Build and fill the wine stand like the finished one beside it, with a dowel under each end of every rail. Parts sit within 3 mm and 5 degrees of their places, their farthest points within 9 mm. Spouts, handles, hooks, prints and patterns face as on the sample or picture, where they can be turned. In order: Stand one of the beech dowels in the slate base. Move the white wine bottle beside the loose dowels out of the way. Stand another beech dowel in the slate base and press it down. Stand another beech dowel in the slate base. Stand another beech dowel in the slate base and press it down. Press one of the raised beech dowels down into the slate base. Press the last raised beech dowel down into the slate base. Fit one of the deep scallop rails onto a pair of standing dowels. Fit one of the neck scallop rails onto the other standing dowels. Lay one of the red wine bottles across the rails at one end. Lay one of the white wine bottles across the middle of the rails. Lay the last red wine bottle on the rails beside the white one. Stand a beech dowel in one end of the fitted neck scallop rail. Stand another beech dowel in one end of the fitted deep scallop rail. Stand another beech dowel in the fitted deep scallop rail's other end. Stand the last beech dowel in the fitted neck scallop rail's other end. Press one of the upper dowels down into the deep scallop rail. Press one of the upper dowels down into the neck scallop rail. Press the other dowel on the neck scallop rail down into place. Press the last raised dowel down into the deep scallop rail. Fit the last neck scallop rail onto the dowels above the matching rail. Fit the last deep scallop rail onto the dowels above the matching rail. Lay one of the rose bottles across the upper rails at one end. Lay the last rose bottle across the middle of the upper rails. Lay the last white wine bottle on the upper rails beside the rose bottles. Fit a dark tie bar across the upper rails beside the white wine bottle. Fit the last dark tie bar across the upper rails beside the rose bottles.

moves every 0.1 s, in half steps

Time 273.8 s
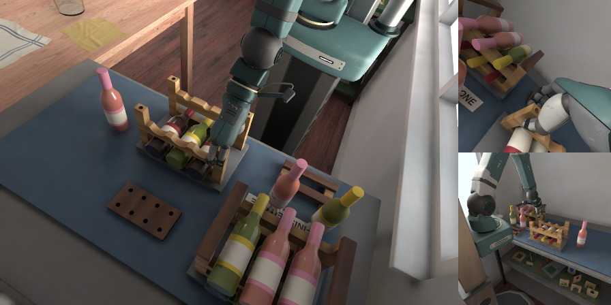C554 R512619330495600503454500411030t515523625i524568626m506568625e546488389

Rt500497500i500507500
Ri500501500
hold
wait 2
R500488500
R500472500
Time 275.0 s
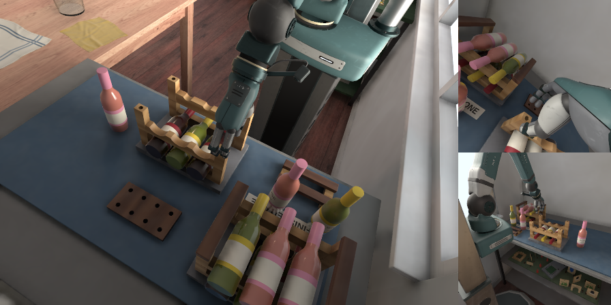C554 R516605329505600504447506415047t515516625i524578626m506578625e552481399

R556478478510538460500
R566484477513544457500
R567484475517548458500
R570484475520550461500
R573484475523552467500
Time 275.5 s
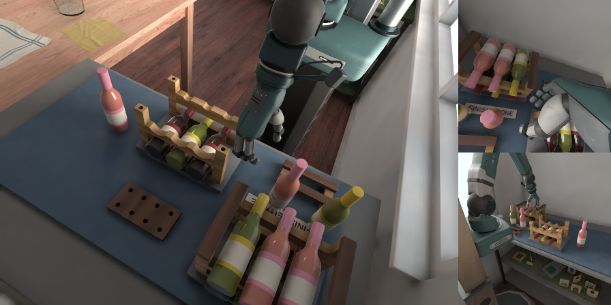C554 R534601323542591507426539445048t515515624i524579626m506578625e556481397

R573484475525552471500
R571486476528552476500
R562490481525546482500
R546498486522540488500
R527504492517528494500
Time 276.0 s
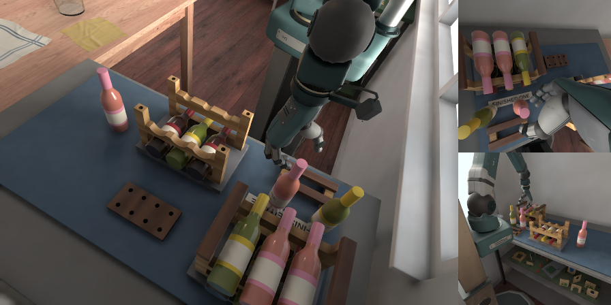C554 R550598318559581504420559488048t515515624i524579626m506578625e560483391

R513508495511520497500
R504506498
hold
R499502501500500500500
hold
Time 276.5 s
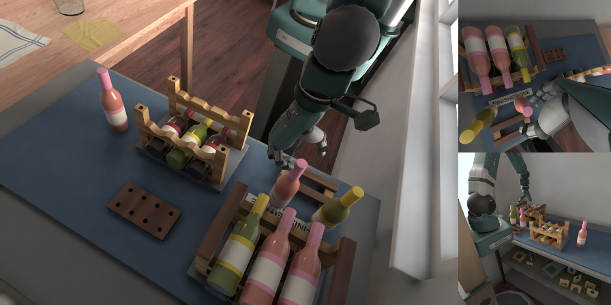C554 R551599318560580504420560495048t515515624i524579626m506578625e560485389

R500502500
R500512500
R501528501
R500544500
R500550500
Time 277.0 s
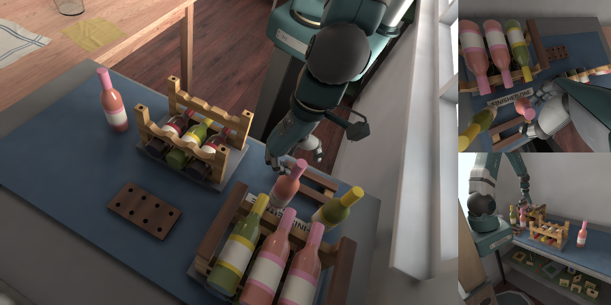C554 R551606318560580504420560495048t515515624i524579626m506578625e559486386

R500546503500498500500
R500534503
R500518500
hold
R500500500
hold
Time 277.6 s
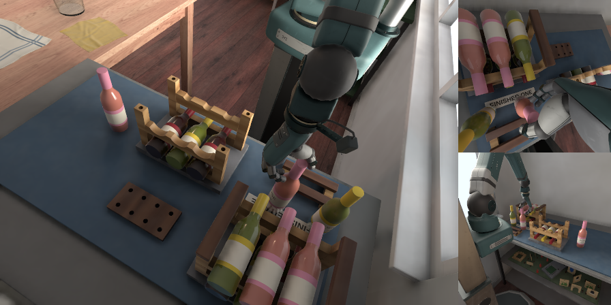C554 R551612318560580504420560494048t515515624i524579626m506578625e558489382

Rt500506500i500495500m500495500
hold
Rt500506500i500495500
Rt500499500i500494500m500495500
Ri500494500
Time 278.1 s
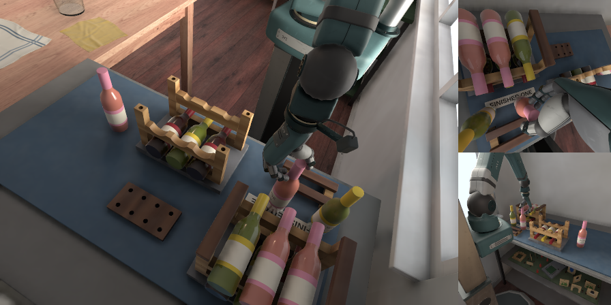C554 R551611318560580504420560494038t515519625i524571626m506572625e558489382

Ri500494500m500495500
Ri500494500m500495500
Ri500494500m500495500
Ri500494500m500495500
Ri500499500m500498500
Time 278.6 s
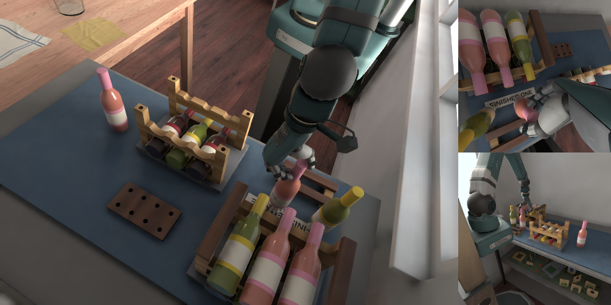C554 R551612318560580504420560494034t515516625i524564626m506566625e558489382

Rt501511499i499496499m500498499
Rt502519496i498493497m500495497
Rt502524494i498490496m499491496
Rt501520495i498489496m499490496
Ri498487496m499487495
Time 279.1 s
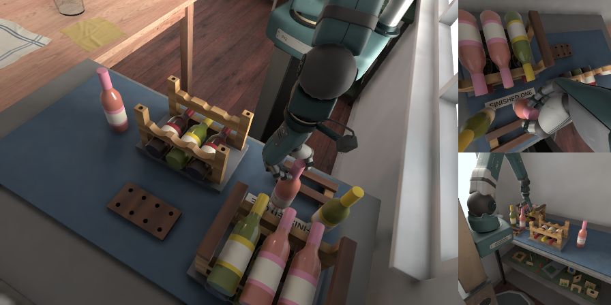C554 R551611318560580504420560494026t516524623i524564625m506566625e558489382

Rt500516497
Rm500489496
R500502500
R489502500500504500500
R473500499500508500500
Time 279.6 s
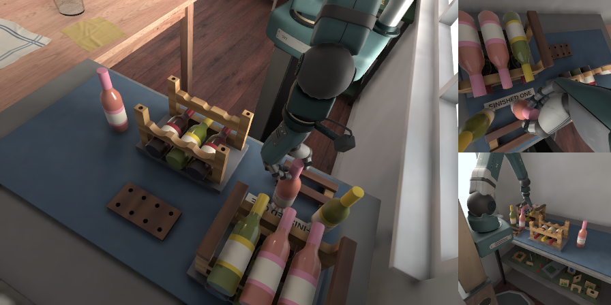C554 R549611318560580503420560495024t515524623i524562625m505563624e558489382

R456500497501510499500
R449498496501512499500
R457486496500506500500t501516496i498488496m501492497
R474470498496498502500
R490460499490480505500
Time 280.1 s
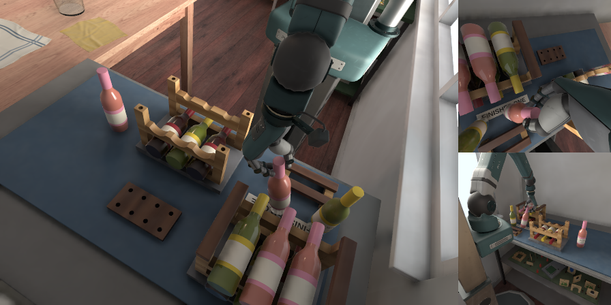C554 R540608317560580500420560497019t515527623i524561625m506561624e554489383

R499460499486462506500
R506460497483446509500
R511462494482438513500
R520472494481434515500
R527484492481434518500
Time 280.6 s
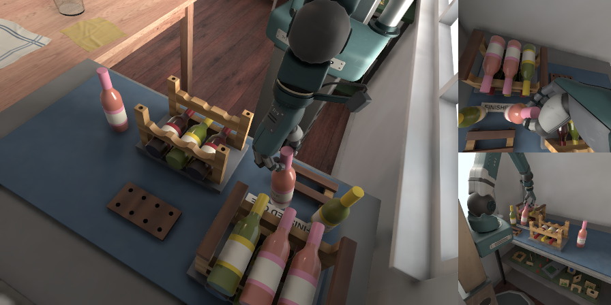C554 R542600317546587515428547449019t515527623i524561625m506561624e557484390

R532498489482434519500
R538506489484434520500t501515496i498487496m500492497
R543514489485434522500
R545516490484436523500
R541518492485444522500
